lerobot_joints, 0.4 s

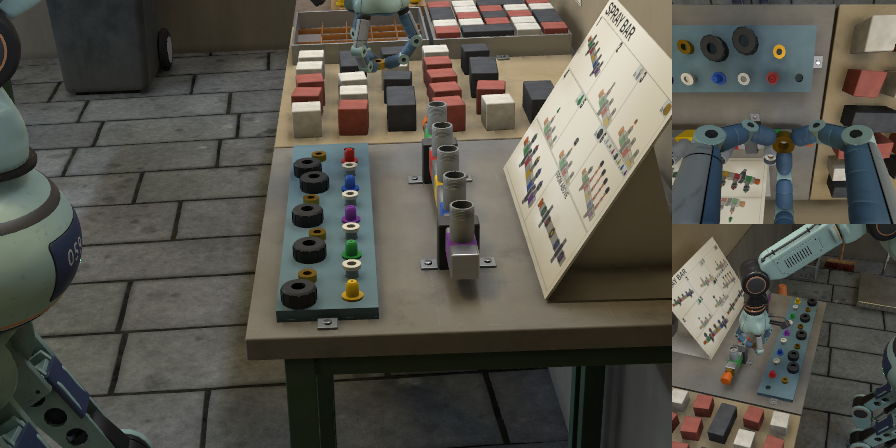R joints -24 32 82 -3 59 -34, 510 230 156, 0 0 -100, 51 86 0, 18, tips 0 -18 132, 15 8 131, -14 9 131. Torso joints 282. Base. Camera 447 -1407 647, -1 91 -41, 100 -1 -4
{"j1.pos": -24.0, "j2.pos": 32.3, "j3.pos": 82.2, "j4.pos": -3.3, "j5.pos": 58.7, "j6.pos": -33.6, "grip.pos": 13, "thumb_x.pos": 0.0, "thumb_y.pos": -18.0, "thumb_z.pos": 131.6, "index_x.pos": 14.9, "index_y.pos": 8.3, "index_z.pos": 131.0, "middle_x.pos": -14.1, "middle_y.pos": 8.5, "middle_z.pos": 131.4, "t1.pos": 282.2, "forward.pos": 0.0, "left.pos": 0.0, "turn_left.pos": 0.0}

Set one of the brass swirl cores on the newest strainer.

{"j1.pos": -19.2, "j2.pos": 42.3, "j3.pos": 63.6, "j4.pos": -2.6, "j5.pos": 66.7, "j6.pos": -38.9, "grip.pos": 3, "thumb_x.pos": 0.0, "thumb_y.pos": -14.0, "thumb_z.pos": 129.5, "index_x.pos": 8.7, "index_y.pos": 5.1, "index_z.pos": 127.6, "middle_x.pos": -9.1, "middle_y.pos": 4.5, "middle_z.pos": 127.4, "t1.pos": 282.2, "forward.pos": -0.2, "left.pos": -0.1, "turn_left.pos": 0.0}
